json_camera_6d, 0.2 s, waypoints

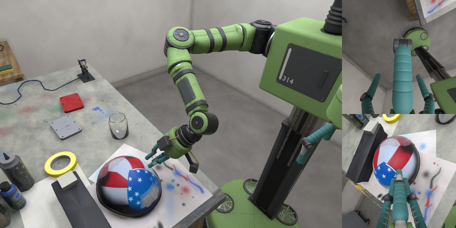R -63 152 727, -67 55 49, 0 -67 75, 19. L 295 84 416, -1 78 62, -60 -50 62, 102. Camera 708, 1 -78 -62
{"right": {"position": [-0.063, 0.152, 0.727], "rotation": [-0.740, -0.500, -0.450, -0.003, -0.667, 0.745], "gripper": 0.019}, "left": {"position": [0.295, 0.084, 0.416], "rotation": [-0.797, 0.373, -0.476, -0.604, -0.498, 0.622], "gripper": 0.102}}

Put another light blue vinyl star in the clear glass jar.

{"right": {"position": [-0.048, 0.197, 0.721], "rotation": [-0.703, -0.506, -0.500, -0.021, -0.688, 0.726], "gripper": 0.019}, "left": {"position": [0.295, 0.084, 0.416], "rotation": [-0.797, 0.373, -0.475, -0.604, -0.499, 0.622], "gripper": 0.102}}
